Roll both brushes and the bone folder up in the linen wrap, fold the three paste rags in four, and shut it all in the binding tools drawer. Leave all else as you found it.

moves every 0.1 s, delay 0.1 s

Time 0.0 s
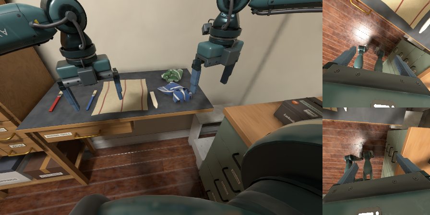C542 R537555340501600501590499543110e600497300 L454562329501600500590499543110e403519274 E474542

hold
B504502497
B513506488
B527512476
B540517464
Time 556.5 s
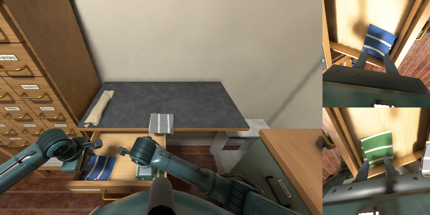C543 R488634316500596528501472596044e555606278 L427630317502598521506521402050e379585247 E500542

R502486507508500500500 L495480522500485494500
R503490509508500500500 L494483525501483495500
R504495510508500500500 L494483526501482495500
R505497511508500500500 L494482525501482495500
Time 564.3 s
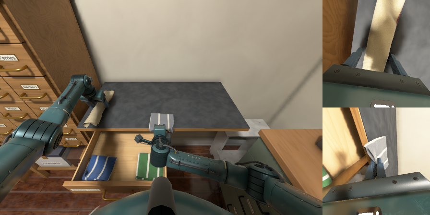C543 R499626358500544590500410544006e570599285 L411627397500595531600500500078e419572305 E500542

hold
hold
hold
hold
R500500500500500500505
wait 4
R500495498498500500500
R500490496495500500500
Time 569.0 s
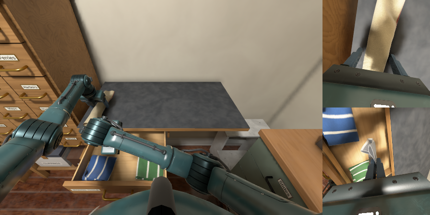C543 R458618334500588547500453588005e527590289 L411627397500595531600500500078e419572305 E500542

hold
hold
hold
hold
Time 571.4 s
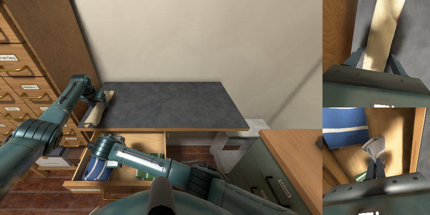C543 R457640330500591540500460591005e527595283 L411627397500595531600500500078e419572305 E500542

R500509489496500500500
R500509489496500500500
R500509488495500500500
R500508487495500500500
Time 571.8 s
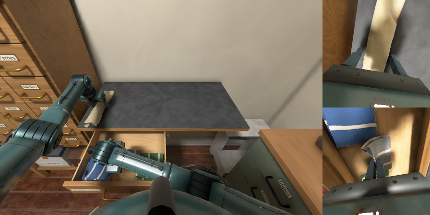C543 R457644325500594535500465594005e527597281 L411627397500595531600500500078e419572305 E500542

R500506487495500500500e501502499
R500506487495500500500
R500505489496500500500
R500503490497500500500
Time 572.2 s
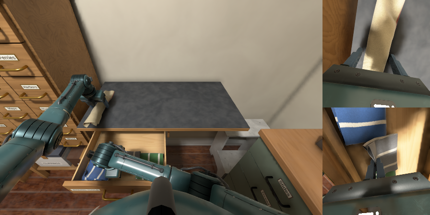C543 R457647320500596529500471596005e528598280 L411627397500595531600500500078e419572305 E500542

R500502490497500500500
R500503491497500500500
R500502495
hold
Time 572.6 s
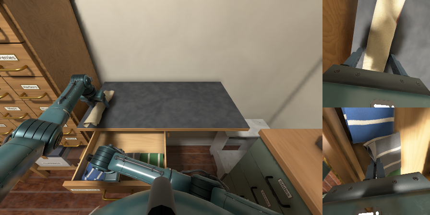C543 R457648316500597524500476597005e528599278 L411627397500595531600500500078e419572305 E500542

hold
hold
hold
R500502499500500500523
R500503498
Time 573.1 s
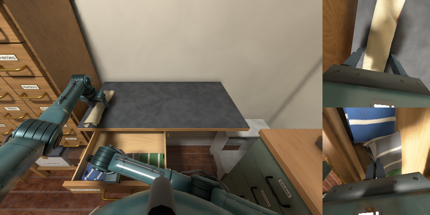C543 R457648315500597524500476597005e528599278 L411627397500595531600500500078e419572305 E500542

hold
hold
hold
hold
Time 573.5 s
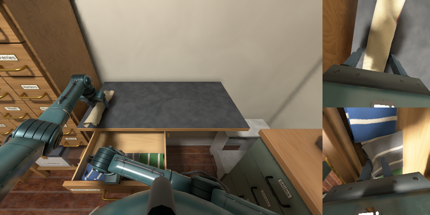C543 R457649315500597524500476597028e528599278 L411627397500595531600500500078e419572305 E500542

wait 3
R500496499499500500500
R500491498498500500500
R500489499498500500500
R500489499498500500500
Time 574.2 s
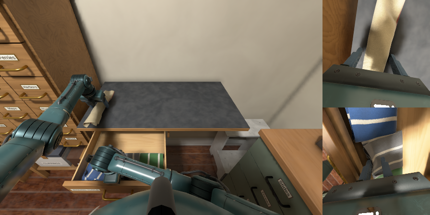C543 R457647314500597523500477597028e528599278 L411627397500595531600500500078e419572305 E500542

R500489499
R500489500
R500490501
R500490501
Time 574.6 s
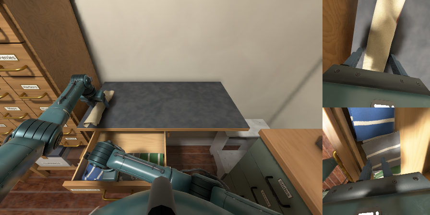C543 R457643314500598521500479598028e527598279 L411627397500595531600500500078e419572305 E500542

R500490501
R500490500
R500494500
hold
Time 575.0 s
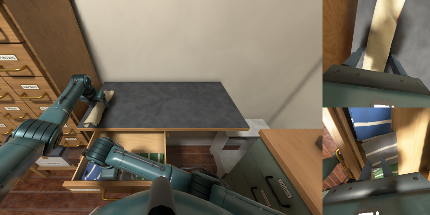C543 R457639314500598521500479598028e527598280 L411627397500595531600500500078e419572305 E500542

hold
R505492500501498500495
R509483500502496500500
R512478500502495500500e513497512 L500500500
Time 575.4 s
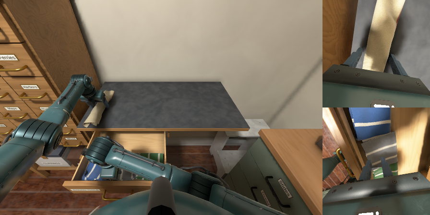C543 R458637314500598521499479598027e528598280 L411627397500595531600500500078e419572305 E500542

R512479499502495500495e515494516
R514486493501495500500e518499511 L500501500
R517493485500494500495
R519496481500494500500
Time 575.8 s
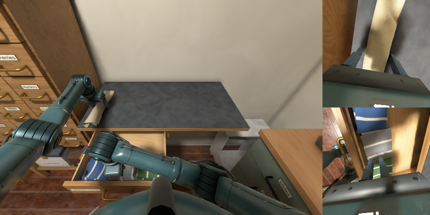C543 R463629313498597524492476597018e534597285 L411627397500595531600500500078e419572304 E500542

R519496481500494500496
R519497481500494499500
R518497481500494500497
R515500480500494500500
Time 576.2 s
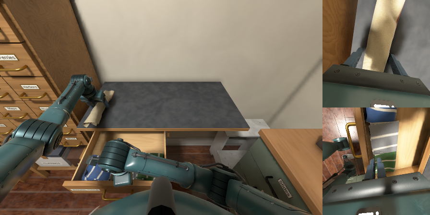C543 R471627305496597524483475596007e542600284 L411627397500595531600500500078e419572305 E500542

R513503480501493500500
R512505480501493500500
R512506480501494500500 L500501500
R512506479501494500500
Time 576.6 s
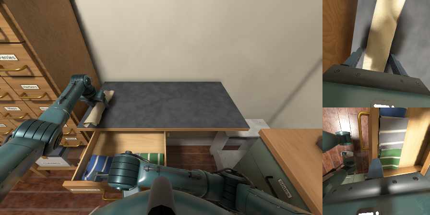C543 R477628297493597525474474593000e550603281 L411627397500595531600500500078e419572305 E500542

R511507481502494501500
R507514487503495501500 L500500501
R503523493504497501500
R502527497504498501500
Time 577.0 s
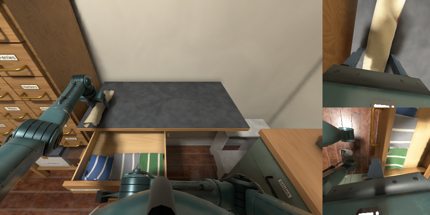C543 R481631289490596527467471590000e556605279 L411627397500595531600500500078e419572305 E500542

R501526498504498502500
R501516499 L500500500
R500506500
hold
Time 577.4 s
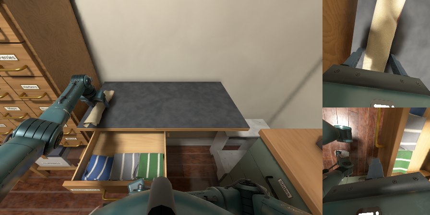C543 R482641288487594532465466587000e561607276 L411627397500595531600500500078e419572305 E500542

R500500500
L500500500500500500497
hold
hold
L500500500500500500497
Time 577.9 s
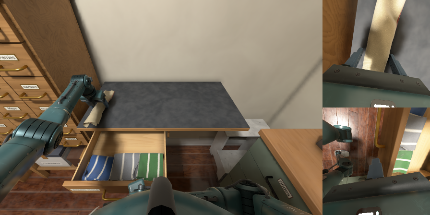C543 R482641288487594532465466587000e561607276 L411627397500595531600500500075e419572305 E500542

hold
L500500500500500500497
hold
L500500500500500500497
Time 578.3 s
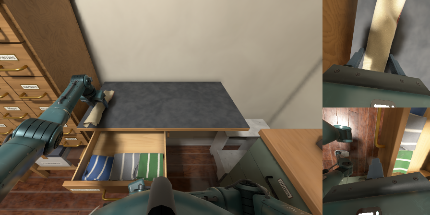C543 R482641288487594531465466587000e561607276 L411627397500595531600500500069e419572305 E500542

hold
L500500500500500500497
hold
L500500500500500500497
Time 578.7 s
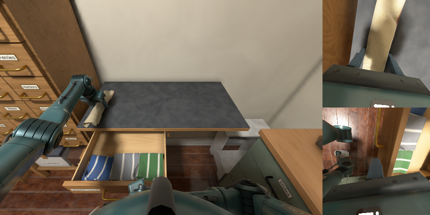C543 R482641288487594531465466587000e561607276 L411627397500595531600500500063e419572305 E500542

hold
L500500500500500500497
hold
L500500500500500500497
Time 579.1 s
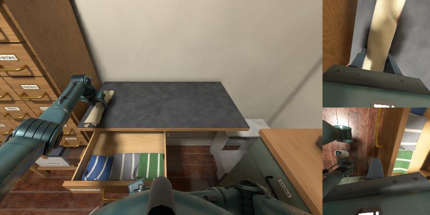C543 R482641288487594531465466587000e561607276 L411627397500595531600500500057e419572305 E500542

hold
L500500500500500500497
hold
L500500500500500500497
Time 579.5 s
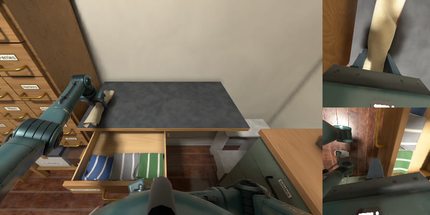C543 R482641288487594531465466587000e561607276 L411627397500595531600500500051e419572305 E500542

hold
L500500500500500500497
hold
L500500500500500500497
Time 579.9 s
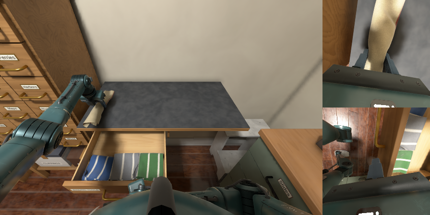C543 R482641288487594531465466587000e561607276 L411627397500595531600500500045e419572305 E500542

hold
L500501500499500500497
hold
L500500500500500500497
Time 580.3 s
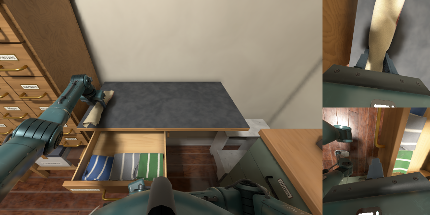C543 R482641288487594531465466587000e561607276 L411627397500595531600500500041e420571305 E500542

hold
hold
L500501500500500500497
hold
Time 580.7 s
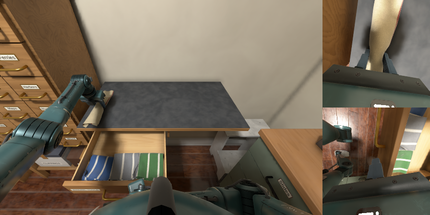C543 R482641288487594531465466587000e561607276 L411627397500595531600500500038e420572305 E500542

L500500500500500500497
L500500500
L500500500500500499497
hold
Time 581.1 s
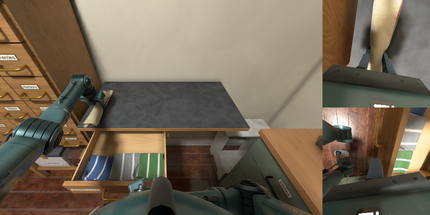C543 R482641288487594531465466587000e561607276 L411627397500595531600500500033e420572305 E500542

hold
hold
hold
hold
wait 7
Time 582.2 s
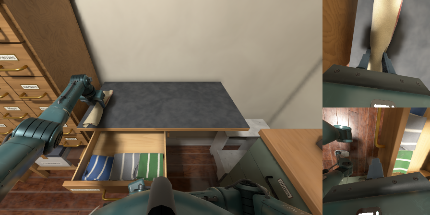C543 R482641288487594531465466587000e561607276 L411627397500595531600500500033e419571305 E500542

hold
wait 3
L500496500
L501492499
L501489499
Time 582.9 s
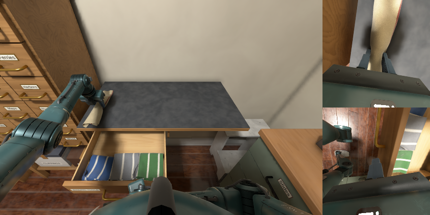C543 R482641288487594531465466587000e561607276 L411626397500595531600500500033e419571305 E500542

L500489500500500500497
L500489500
L500489499
L502488498500502500500
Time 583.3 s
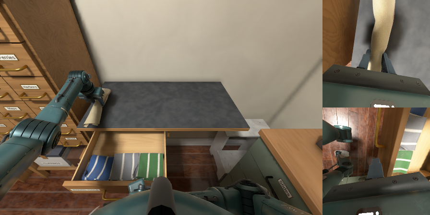C543 R482641288487594531465466587000e561607276 L411622396500595531600500500032e418572304 E500542

L503487496500503500500
L505486495500504500500
L504487495500503500500
L502492497500502500500
